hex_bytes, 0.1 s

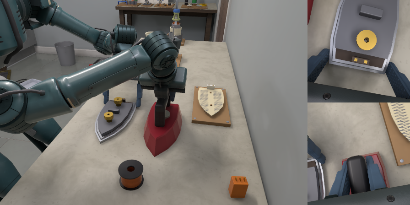R 35 324 576, 11 82 56, 98 0 -20, 26. L -101 385 646, -5 93 -37, -98 2 18, 98. Base. Camera 401, 0 51 86, 100 0 0

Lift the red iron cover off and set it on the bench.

800800800800800800FEE8048028078037457FE324800800800
